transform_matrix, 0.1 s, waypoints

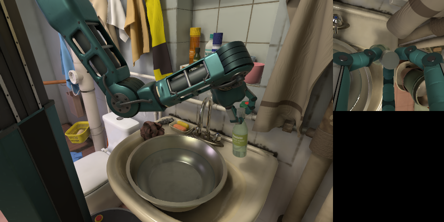R 579 22 338, 58 25 -78, 45 -89 4, 23, tips 0 -20 152, 17 10 152, -17 10 152. Base. Camera 331 -455 577, 1 91 -42, 100 -2 -1
matrix: 0.682 0.449 0.577 0.579 0.374 -0.893 0.252 0.022 0.628 0.044 -0.777 0.338; gripper: 0.023; thumb: 0.000 -0.020 0.152; index: 0.017 0.010 0.152; middle: -0.017 0.010 0.152
base: 0.000 0.000 0.000

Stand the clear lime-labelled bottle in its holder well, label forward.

matrix: 0.540 0.451 0.711 0.540 0.249 -0.892 0.377 0.073 0.804 -0.026 -0.594 0.418; gripper: 0.008; thumb: 0.000 -0.011 0.148; index: 0.007 0.003 0.147; middle: -0.004 0.003 0.145
base: 0.000 0.000 -0.001
